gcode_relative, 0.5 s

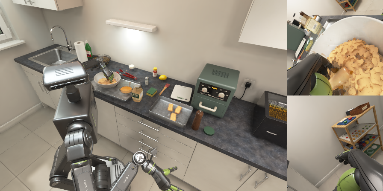R 486 -419 111, 90 -4 -43, -4 -100 0, 96, tips 15 -12 123, 21 106 124, 4 106 126, -13 107 121, -27 101 104. L 195 656 29, 20 11 -97, -53 85 -2, 27, tips 15 -17 124, 15 -76 126, 6 -44 75, -10 -41 65, -22 -39 60. Base. Camera 241 -697 911, 17 76 -63, 98 -21 1

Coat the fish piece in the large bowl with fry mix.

T2 G91 G1 X10.7 Y6.6 Z-3.2 A0.0 B0.0 C0.0 S27.4
